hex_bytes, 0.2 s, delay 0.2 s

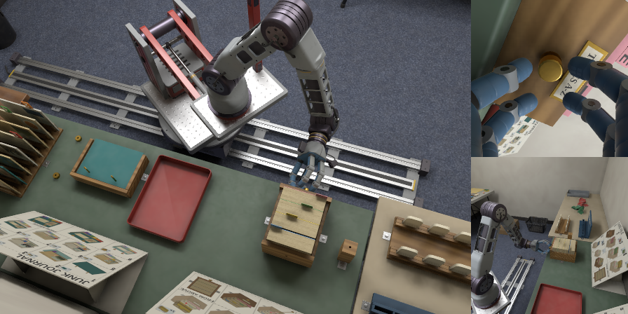R 100 1143 466, -35 0 -94, 48 -86 -18, 31, tips 19 -22 146, 18 24 146, -18 20 146, -18 -20 145. Base. Camera 1197, -8 89 45, 100 9 0

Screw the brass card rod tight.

8198588077FB7EE24FC3B800800800800800800800800800800800800800800800
